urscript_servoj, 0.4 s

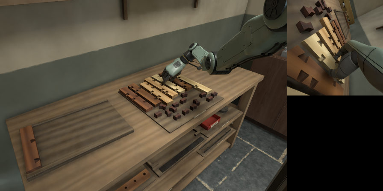R joints 45 42 43 46 -91 -136, 635 -342 42, 45 -5 -89, 16 99 3, 29, tips 20 23 149, 20 90 150, 8 52 90, -14 48 80. Torso joints 675. Base. Camera 38 557 649, 56 -61 -56, -74 -67 0
servoj([0.7914, 0.7399, 0.7560, 0.7951, -1.5899, -2.3743])
rq_move(190)
set_thumb([0.020, 0.023, 0.149])
set_index([0.020, 0.090, 0.150])
set_middle([0.008, 0.052, 0.090])
set_ring([-0.014, 0.048, 0.080])
set_torso([0.675])
set_base([0.000, 0.000, 0.0000])

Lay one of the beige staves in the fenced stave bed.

servoj([0.7916, 0.7381, 0.7580, 0.7972, -1.5892, -2.3754])
rq_move(177)
set_thumb([0.020, 0.017, 0.149])
set_index([0.020, 0.093, 0.150])
set_middle([0.008, 0.053, 0.091])
set_base([0.000, 0.000, -0.0004])
